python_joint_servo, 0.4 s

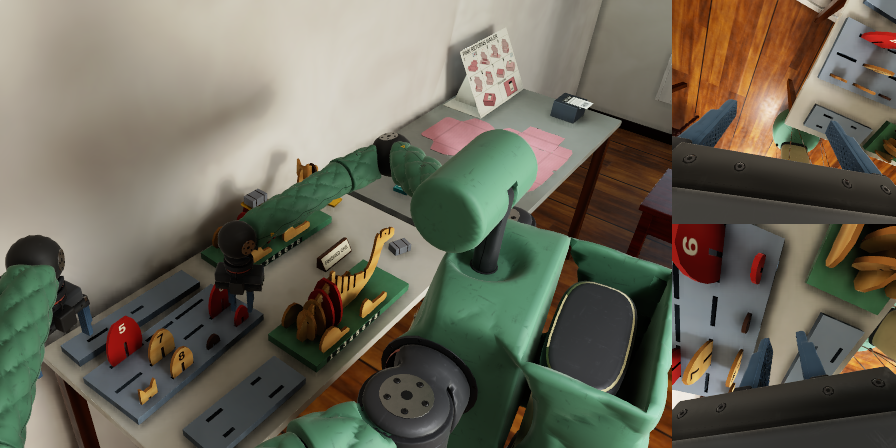R joints 76 46 -90 119 -103 86 -41, 643 -136 163, -1 0 -100, -91 -41 1, 30. L joints 90 58 -81 112 93 -98 54, 718 308 383, 0 0 -100, 0 -100 0, 110. Torso joints 748. Base. Camera -80 812 1296, 36 -72 -59, -88 -47 4
right.servo_j([1.329, 0.801, -1.575, 2.080, -1.801, 1.498, -0.710])
right.gripper.move(0.030)
left.servo_j([1.572, 1.018, -1.417, 1.953, 1.623, -1.711, 0.938])
left.gripper.move(0.110)
torso.move(0.748)
base.move(0.000, 0.000, 0.000)

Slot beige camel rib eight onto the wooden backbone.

right.servo_j([1.284, 0.590, -1.540, 1.876, -1.842, 1.514, -0.229])
left.servo_j([1.573, 1.019, -1.416, 1.955, 1.624, -1.711, 0.940])
